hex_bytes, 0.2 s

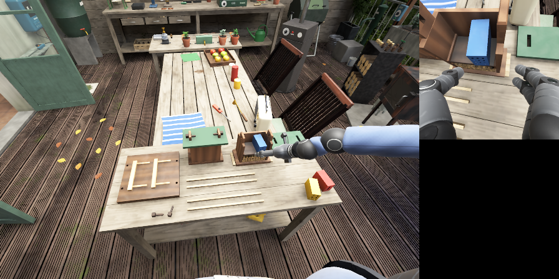R 305 742 589, -24 79 56, 97 14 21, 108, tips 0 -66 177, 15 64 178, -15 64 178. Base. Camera 863, 0 73 68, 100 1 0

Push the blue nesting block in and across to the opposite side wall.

83E7DB8448008008005778008468018007D28018007D2801800800800
